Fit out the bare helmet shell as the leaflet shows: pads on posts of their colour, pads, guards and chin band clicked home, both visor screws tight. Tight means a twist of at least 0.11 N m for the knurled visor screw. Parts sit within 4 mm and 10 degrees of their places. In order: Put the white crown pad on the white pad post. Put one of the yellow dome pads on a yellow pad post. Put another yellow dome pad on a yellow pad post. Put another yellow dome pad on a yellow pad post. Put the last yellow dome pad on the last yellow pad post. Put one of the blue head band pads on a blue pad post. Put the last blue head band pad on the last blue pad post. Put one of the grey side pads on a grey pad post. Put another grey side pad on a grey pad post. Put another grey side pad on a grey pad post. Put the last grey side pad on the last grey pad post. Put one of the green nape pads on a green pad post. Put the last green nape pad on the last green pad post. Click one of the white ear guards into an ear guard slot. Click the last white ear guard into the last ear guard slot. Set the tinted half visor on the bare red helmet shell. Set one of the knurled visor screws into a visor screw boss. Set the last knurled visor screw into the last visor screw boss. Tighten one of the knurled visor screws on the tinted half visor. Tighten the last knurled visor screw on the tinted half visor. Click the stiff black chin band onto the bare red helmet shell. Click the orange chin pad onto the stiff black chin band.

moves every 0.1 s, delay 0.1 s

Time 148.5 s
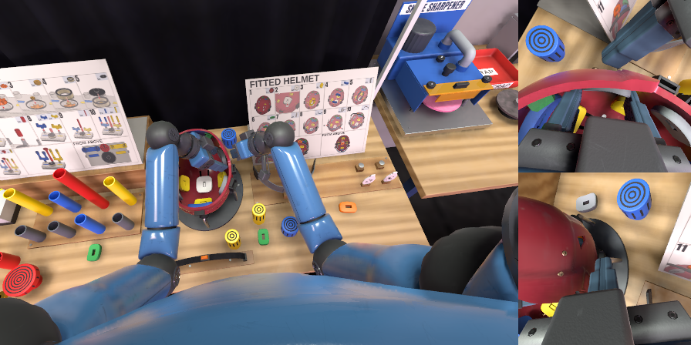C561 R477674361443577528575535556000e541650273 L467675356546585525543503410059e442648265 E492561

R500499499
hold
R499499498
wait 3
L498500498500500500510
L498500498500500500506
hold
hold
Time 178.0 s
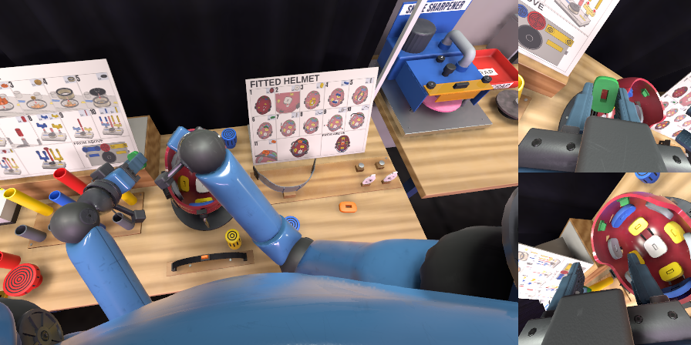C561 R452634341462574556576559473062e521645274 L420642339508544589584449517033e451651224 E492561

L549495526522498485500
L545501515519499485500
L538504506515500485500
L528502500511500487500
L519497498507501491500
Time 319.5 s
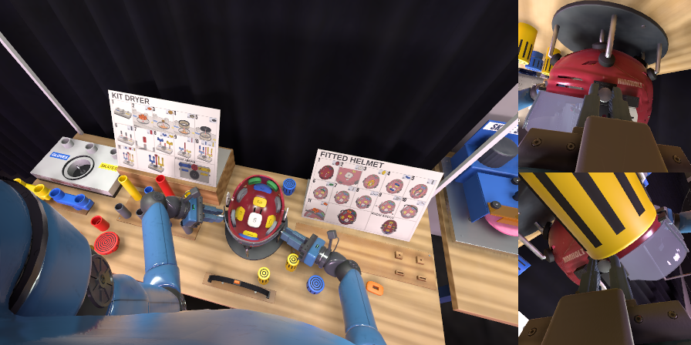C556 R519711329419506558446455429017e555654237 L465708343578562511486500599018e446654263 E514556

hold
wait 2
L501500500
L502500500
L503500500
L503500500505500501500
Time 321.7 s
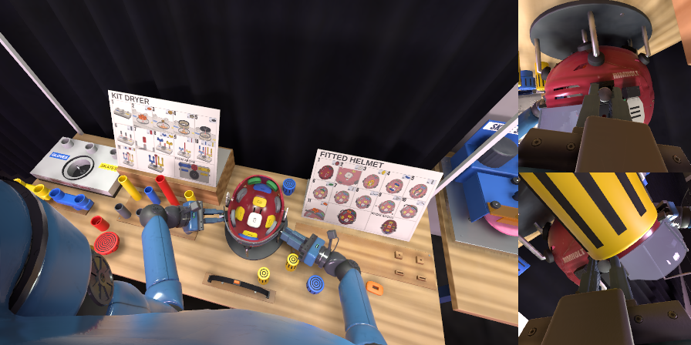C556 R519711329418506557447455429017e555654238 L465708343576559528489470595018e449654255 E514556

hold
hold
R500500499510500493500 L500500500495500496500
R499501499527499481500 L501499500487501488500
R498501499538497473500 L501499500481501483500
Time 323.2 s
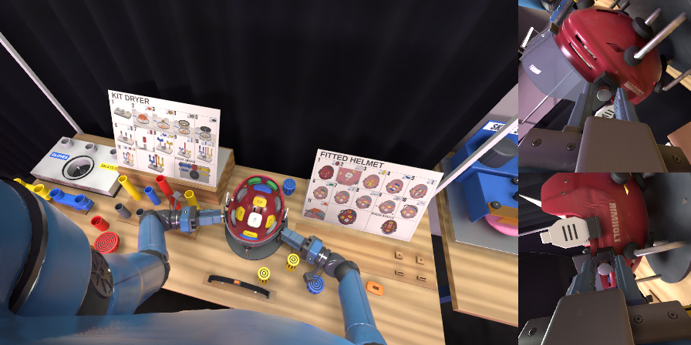C556 R519712329419506558508600502030e555654238 L465708343599509513484562577031e435650282 E514556

R500499500542497470500 L501500500478498496500
R500500500532498477500 L501500500482499498500
R500500499515499489500 L501500500492499499500
hold
L500500499500500500500
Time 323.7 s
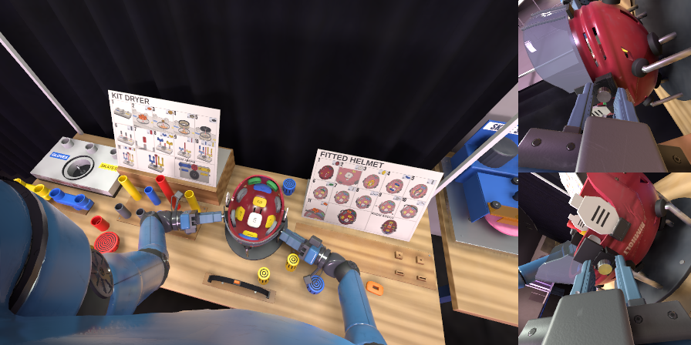C556 R519712329419506558542575551030e555654238 L465708343599507514486582556031e435649283 E514556

hold
hold
R500500500500500500470 L500500500500500500470
hold
hold
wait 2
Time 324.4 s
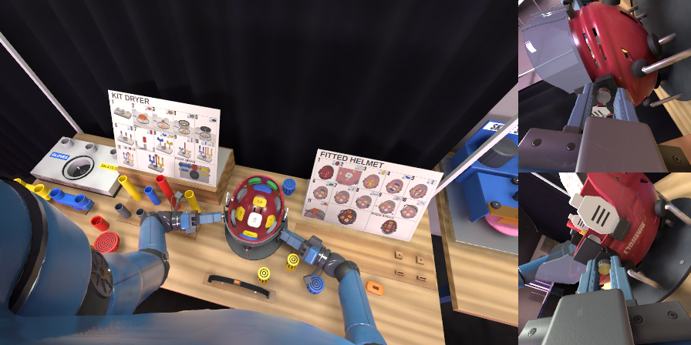C556 R519712329419506558542575551018e555654238 L465708343599507514486582555028e435649283 E514556

hold
R500500500490501507500 L500499500512501502500
R500500500473502519500 L500499500533503505500
R500499501461503527500 L500499500547504507500
R500500501457504529500 L500500499552504507500
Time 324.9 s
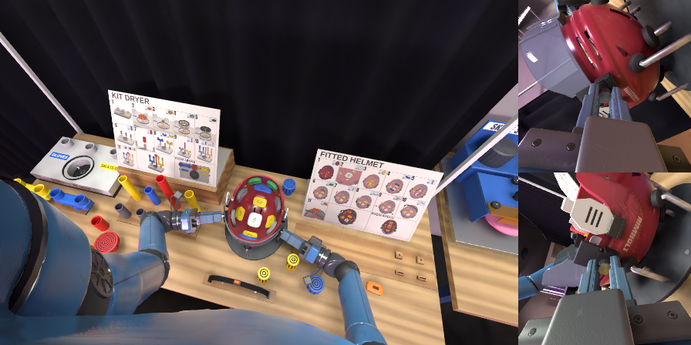C556 R519712329418505557530588536018e555654238 L465708343599508514485566573017e435649283 E514556

R500501500456504529500 L500500499552504507500
R500501500456504529500 L500499499552504507500
R500500500456503529500 L500499500552504507500
R500500500456502529500 L500499499551504507500
R500500500457502529500 L500499499551504507500
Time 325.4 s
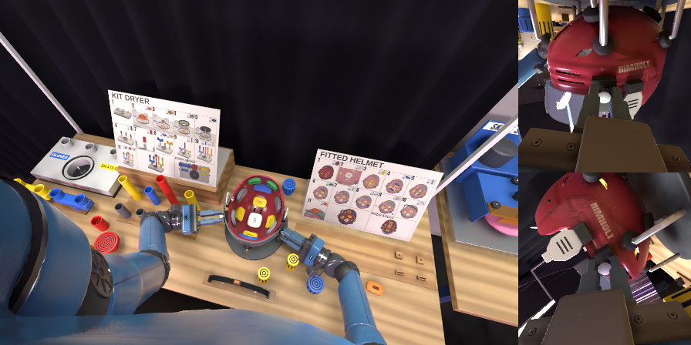C556 R519711329419504558474587457018e555654238 L465708343599507514488472595017e435650283 E514556

R500500500457503529500 L500500499552505507500
R500500500457503530500 L500500499552505508500
R500500500456503530500 L500500499552504508500
R500500501457503530500 L500500500552504508500
R500500501457504530500 L500500500552505508500
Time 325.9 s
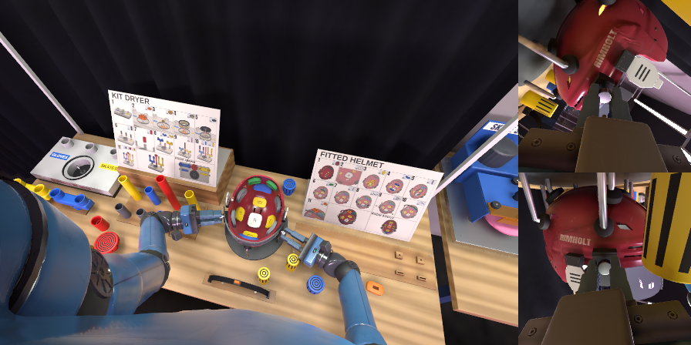C556 R519711329419506558442504418018e555654237 L465708343599507514503404529017e435650282 E514556

R500500501457504530500 L500500500552504508500
R500500501457504530500 L500500500552504507500
R500501501456504530500 L500500499552504507500
R500501501456504530500 L500500499552504508500
R500501501456504529500 L500500500552504508500
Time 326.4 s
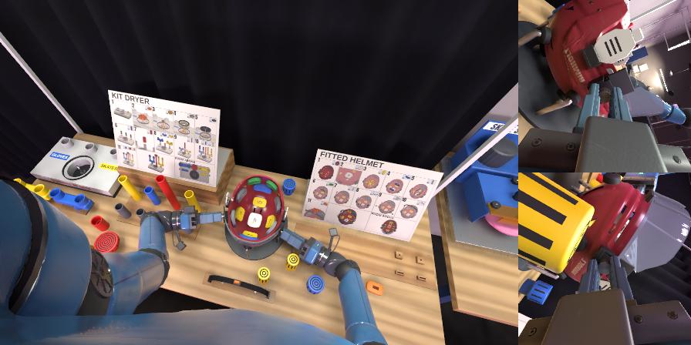C556 R519711329418505557464418456018e555654238 L465708343599507514515425435017e435649283 E514556

R500501501456504528500 L500500500552504507500
R499502501466503522500 L500500500540503506500
R499502500483502510500 L500500500519502503500
hold
hold
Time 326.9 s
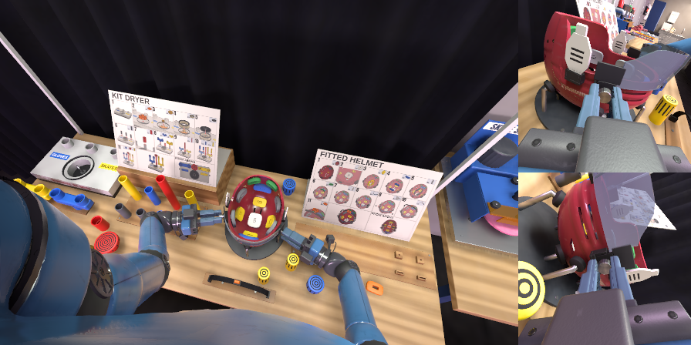C556 R519712329419505558506401516018e555654239 L465708343599508514515493401017e435649283 E514556

R499501501499499498512 L500500500500500500513
hold
hold
R499501500500500499500
R500501500500500499500
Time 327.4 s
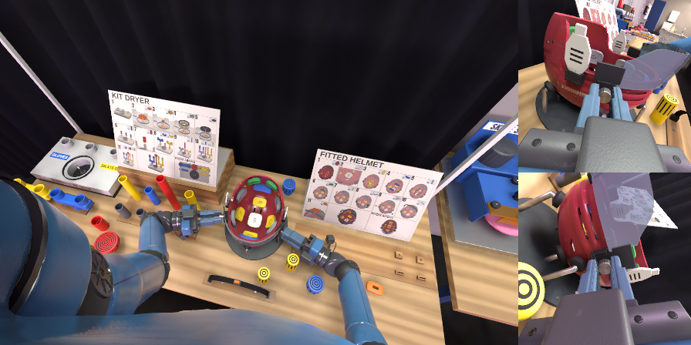C556 R519712329418505558506402517026e555654238 L465708343599507514515493401018e435650283 E514556

R500500500
R500499500503500497500 L500500500496500500500
R500499499518499487500 L500499500478499497500
R501499499535497476500 L500499499458497494500
R501499500542497471500 L500500499450496493500
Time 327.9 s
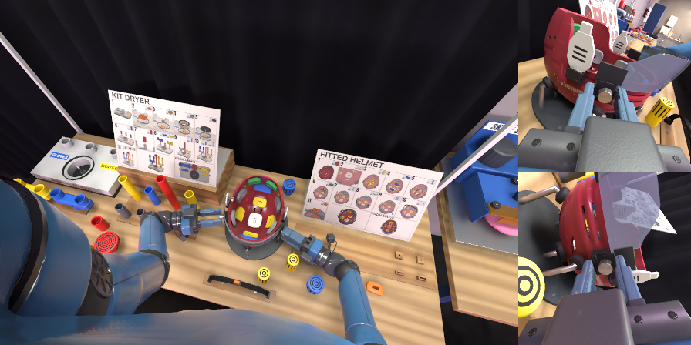C556 R519712329419506558496400505030e555654237 L465708343599508514515478404030e435649283 E514556

R500500501543497470500 L500500500449496493500
R499500500543497469500 L500499501448496492500
R500499500543497469500 L500499500448496492500
R500500499543497470500 L500500499448496493500
R500500500543497470500 L500500500448496493500
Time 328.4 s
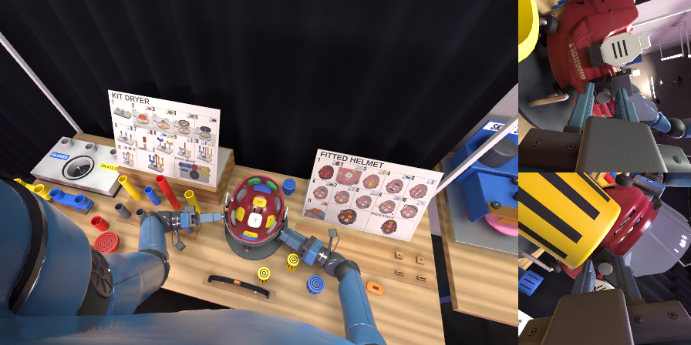C556 R519711329419506558449444434030e555654237 L465708343599507514512407466030e435649283 E514556

R500500500543497470500 L500500500448496493500
R500500500543497470500 L500500500448496492500
R500500500543497470500 L501500500448496492500
R500499500543497469500 L500499500449496493500
R500499500543497469500 L500499500448496493500
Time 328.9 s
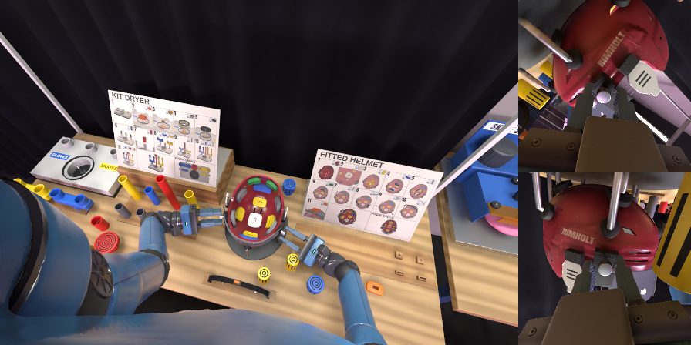C556 R519712329419505558448540424030e555654238 L465708343599507514497421561030e435649283 E514556

R500500499543496470500 L500500499448496492500
R500500500543496470500 L500500499448496492500
R500500500543497470500 L500500500448496493500
R500500500543497470500 L500500500448496493500
R500500500543497469500 L500500500448496492500
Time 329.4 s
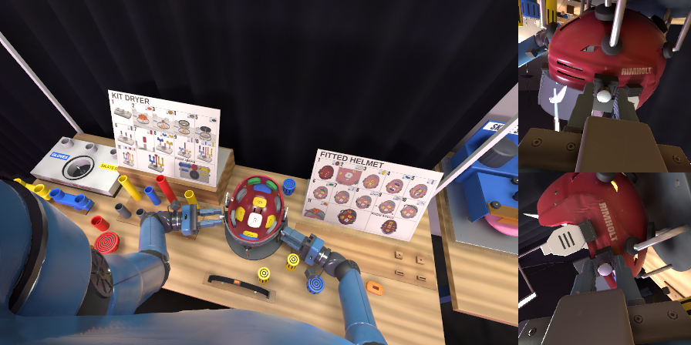C556 R519712329419505558496599485030e555654238 L465708343599508514485509598030e435650282 E514556

R500499500544497469500 L500499500448496492500
R500499499540497472500 L500499500452497493500
R500500500524498483500 L500500500471498496500
R500500500509499494500 L500500500490499499500
hold
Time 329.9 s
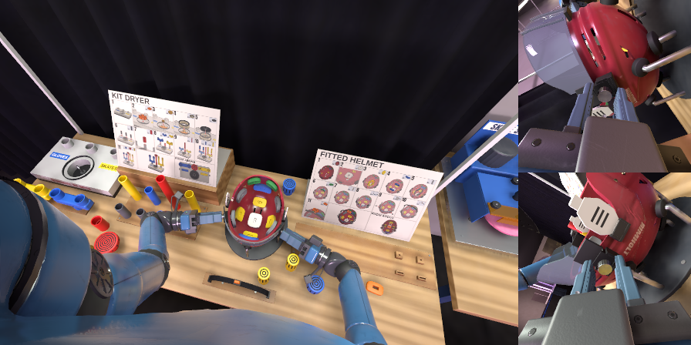C556 R519712329418506557541575552030e555654238 L465708343599507514486581557030e435649283 E514556

hold
R500500500499500500471 L500500500500500500470
hold
hold
hold
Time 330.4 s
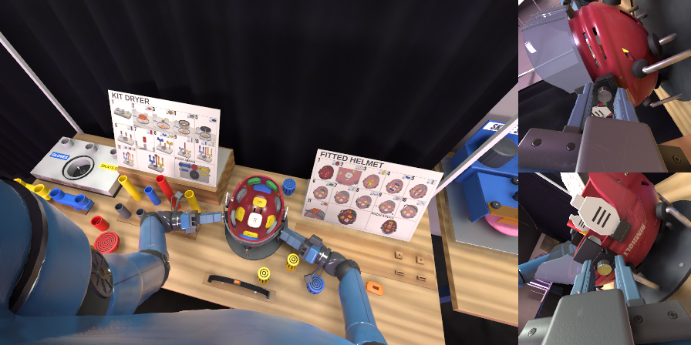C556 R519712329418506557542574553029e555654238 L465708343599507514486582555026e435650283 E514556

hold
hold
R500500500497501502500 L500499500504501500500
R500500500482502513500 L500499500522502503500
R500500500466503524500 L500499499542503506500
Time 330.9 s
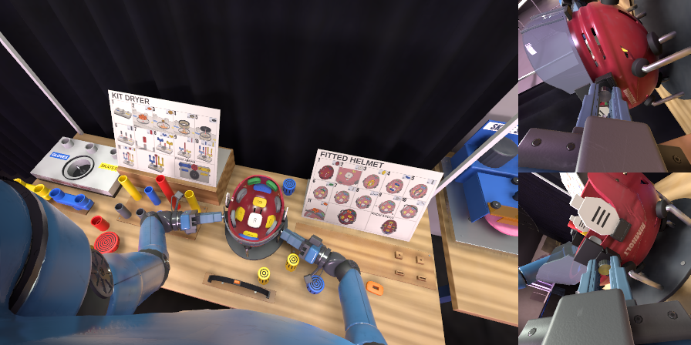C556 R519711329418505557539579548018e555654238 L465708343599507514485578561017e435649283 E514556

R500500500458504528500 L500499499550504507500
R500500500456504529500 L500499499552504507500
R500501500456503529500 L500499499552504507500
R500501500457503529500 L500499498552504507500
R500501500456503529500 L500499498552505507500
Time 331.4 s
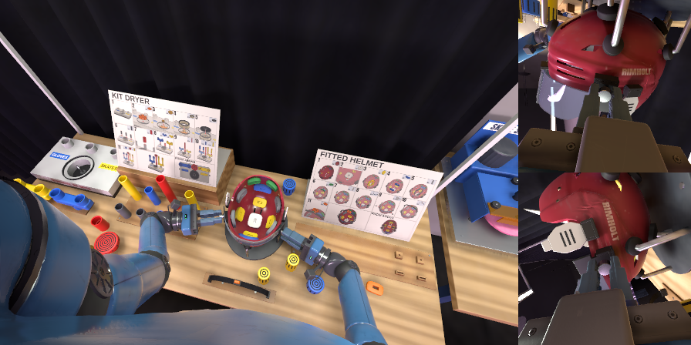C556 R519711329418504558486595474018e555654238 L465708343599507515486492599017e435650282 E514556

R500501500456503529500 L500499499552505507500
R500501500457503529500 L500500499552505508500
R500501500457503530500 L500500499552504508500
R500500500456503530500 L500500499552504507500
R500500500457503530500 L500501500551505507500
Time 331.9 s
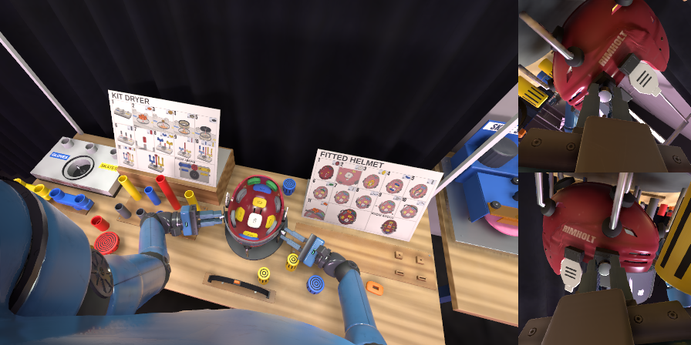C556 R519711329419505558445526421018e555654238 L465708342599507515500412547017e436650282 E514556

R500500500457503530500 L500501500551505508500
R500500500457503530500 L500501500552504508500
R500501500457504530500 L500501500552504507500
R500501501457504530500 L500501500552504507500
R500501501456504529500 L500501500552504507500
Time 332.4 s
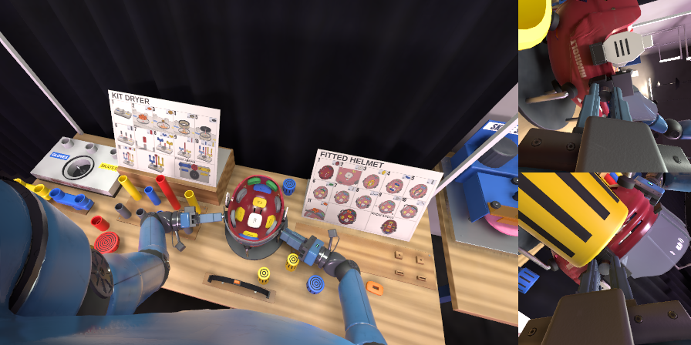C556 R519711329418505557455432442018e555654238 L465708343599507514513414452017e435650283 E514556

R500501501456504529500 L500500500552504508500
R500502501456504529500 L500500501552504508500
R500502500459504527500 L500500501548504507500
R500502500474502516500 L500500501530503504500
R500502500490501504500
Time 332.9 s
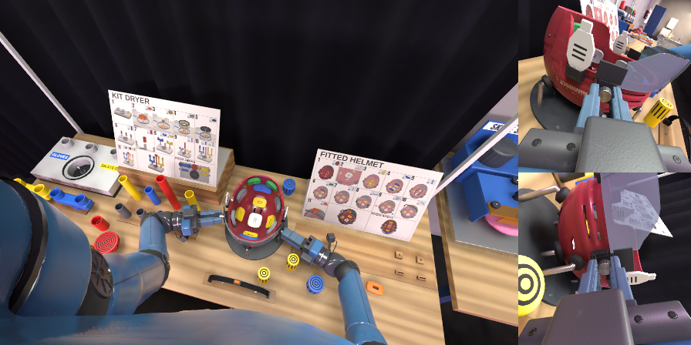C556 R519711329419504558503401512018e555654239 L465709343599508514515489402017e435650283 E514556

hold
hold
R500502500499500498512 L500500500500500500513
hold
hold
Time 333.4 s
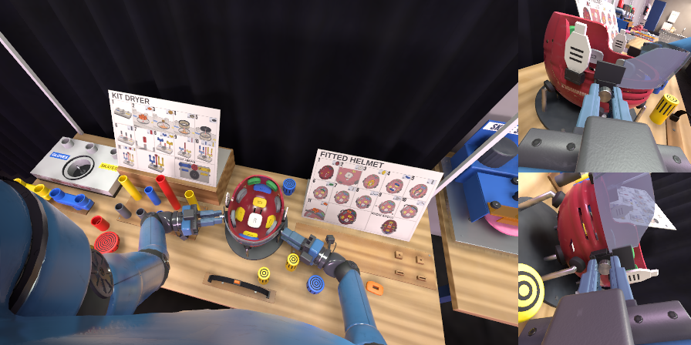C556 R519711329419505558505401515019e555654238 L465709343599507514515493401017e435649283 E514556

hold
hold
R499500500
R499500500503499498500 L500499500497500500500
R500499500519498487500 L500499500478499497500
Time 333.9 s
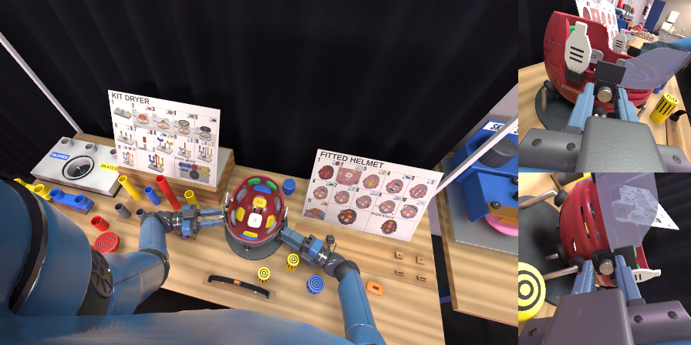C556 R519712329419506558503401515030e555654237 L465709343599507514515492401030e435649283 E514556

R501498500535498476500 L500499499458497494500
R501498500541497471500 L500499499450496493500
R500499500542497470500 L500499499448496493500
R500500500543497470500 L500499500448496492500
R500500500543497470500 L500500500448496492500
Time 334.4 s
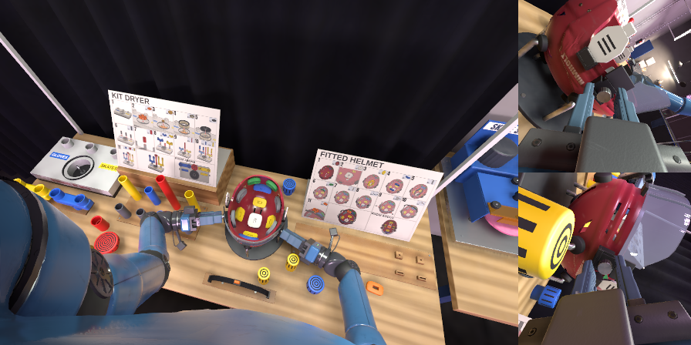C556 R519711329419506558459423451030e555654237 L465708343599508514515421440030e435650282 E514556

R500499500543497470500 L500500500448496493500
R499500500543497470500 L500500500448496493500
R500500500543497470500 L501500500449496493500
R500499500543497469500 L500499500449496492500
R500499500543497469500 L500499499448496492500
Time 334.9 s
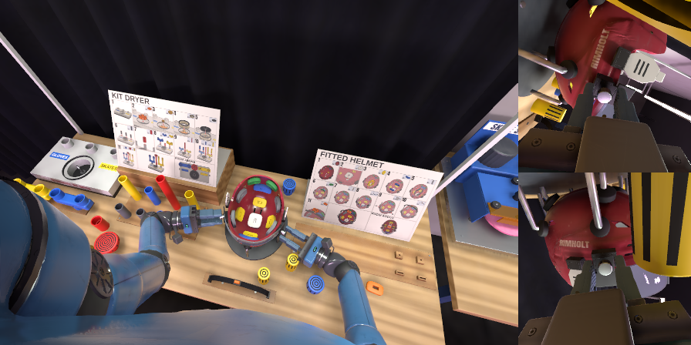C556 R519711329419506558443512419030e555654237 L465708343599508514502406534030e435650282 E514556

R500500499543496470500 L500500500448496493500
R500500499543496470500 L500500500448497493500
R500500500543497470500 L500500500448496492500
R500500500543497470500 L500500500448496493500
R500500500543497470500 L500500500448496493500
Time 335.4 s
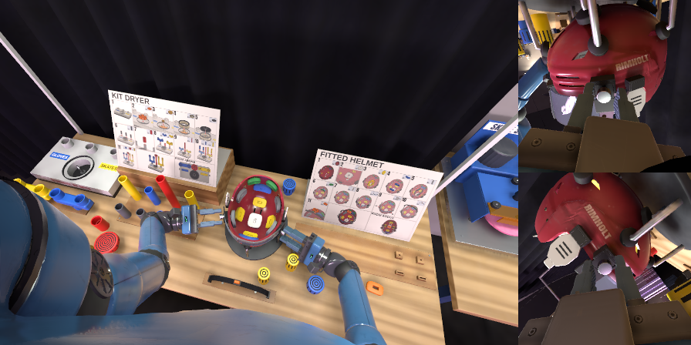C556 R519711329419505558479591463030e555654237 L465708343599507514488479597030e435649283 E514556

R500500500542497470500 L500499500448496493500
R500500500542497470500 L500499499448496492500
R500500500543497470500 L500500499449496492500
R500499500540497472500 L500500500452496493500
R500499500525498482500 L500500501470498496500
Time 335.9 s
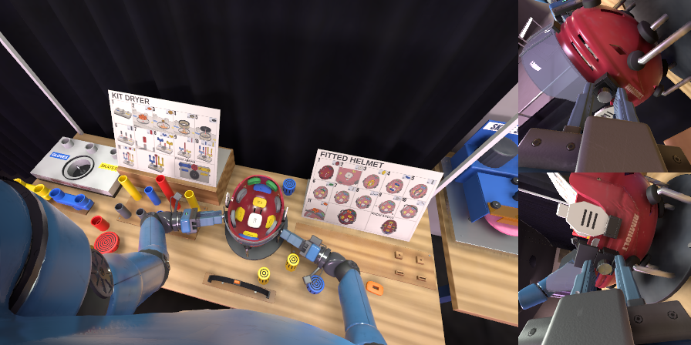C556 R519711329418505558534585541030e555654238 L465708343599507514485570569030e435649283 E514556

L500500500
L500500500499500500500
hold
L500499500
hold
R500500500500500500471 L500500499500500500470
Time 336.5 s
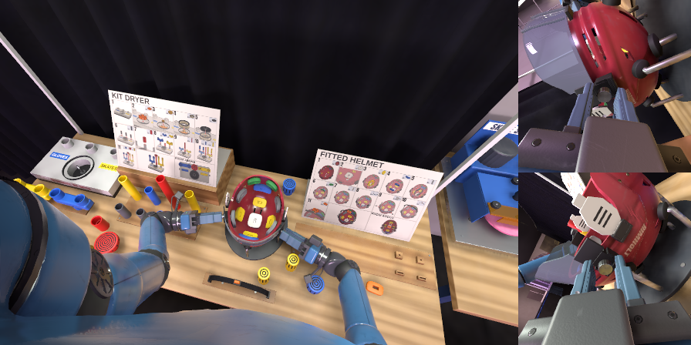C556 R519711329418506557542574553030e555654237 L465708343599507514486582556030e435649283 E514556

hold
hold
hold
hold
hold
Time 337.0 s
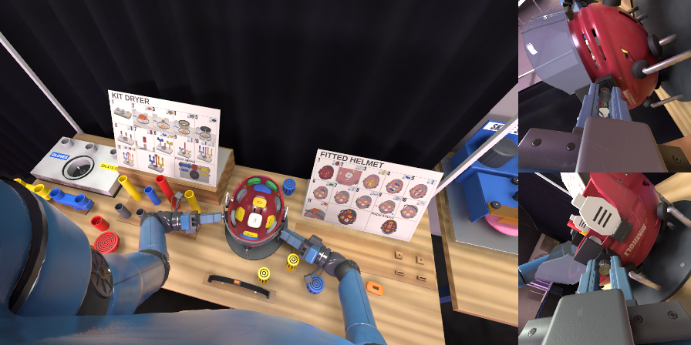C556 R519711329418506557542574553018e555654237 L465708343599507514486582556017e435650283 E514556

hold
hold
R500500500490501507500 L500499500512501502500
R500500499473502519500 L500499500533502505500
R500500500461503527500 L500500500547503507500
R500500500457504529500 L500500500551504507500
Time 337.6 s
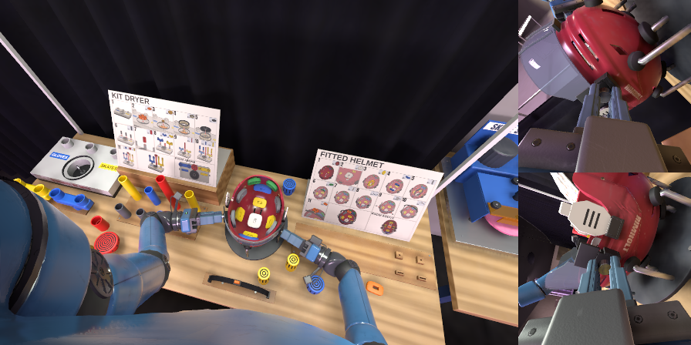C556 R519711329418505557526592530018e555654238 L465708343599508514484558580016e435650282 E514556

R500500500456504529500 L500499500552504507500
R500501500456504529500 L501499499552504507500
R500501500457503529500 L501499499552504507500
R500501500456503529500 L500500499552504507500
R500501500456503529500 L500500499552505507500
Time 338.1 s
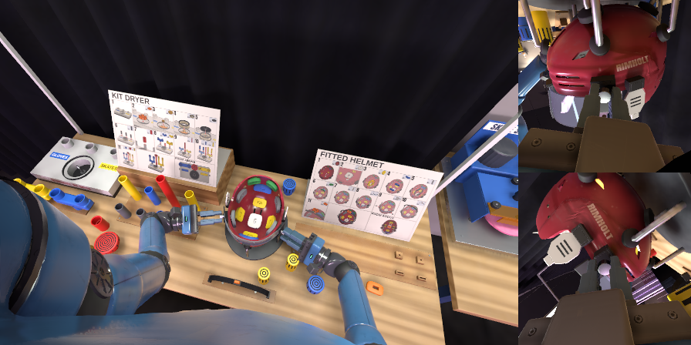C556 R519711329419504558470582452018e555654237 L465708343599507515489463592016e435650282 E514556

R500501500457503530500 L501499500552505508500
R500501500457503530500 L501500500552504508500
R500501500457503530500 L500500499552504507500
R500501500457503530500 L500500499552504508500
R500501500457503530500 L500500500552504508500
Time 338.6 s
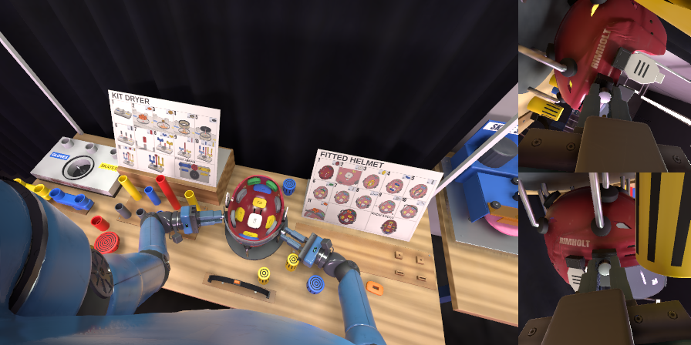C556 R519711329419505558442496419018e555654237 L465708343599507514504402519016e435650283 E514556

R500501500457503530500 L500500500551504507500
R500501501456504530500 L500501500551504508500
R500502501456504529500 L500501500552504508500
R500502500456504529500 L500501500552504507500
R500502501456504529500 L500501500552505507500
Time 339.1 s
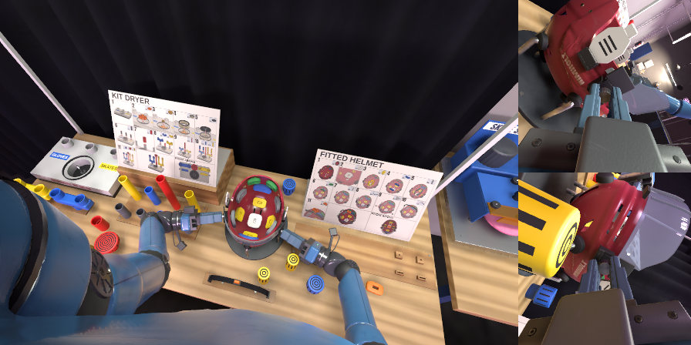C556 R519711329418505557468414461018e555654238 L465708343599507514516432428016e435650283 E514556

R499503501456504529500 L500501500552504508500
R499503501466503522500 L500501501539503506500
R500503500483501509500 L500501501518502503500
hold
hold
